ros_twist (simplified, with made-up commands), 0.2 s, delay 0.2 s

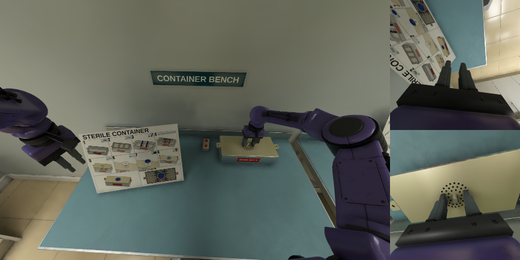R 607 -347 907, 0 0 -100, 13 99 0, 40. L 405 348 1138, 0 0 -100, -82 57 0, 22. Base. Camera 131 -7 1538, 69 -6 -72, -9 -100 0

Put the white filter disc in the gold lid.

right_twist: {linear: {x: -0.033, y: 0.013, z: 0.064}, angular: {x: 0.00, y: 0.00, z: 0.00}}
right_gripper: {position: 0.044}
left_twist: {linear: {x: 0.000, y: 0.000, z: 0.000}, angular: {x: 0.00, y: 0.00, z: 0.00}}
left_gripper: {position: 0.022}
cmd_vel: {linear: {x: 0.000, y: 0.000}, angular: {z: 0.00}}
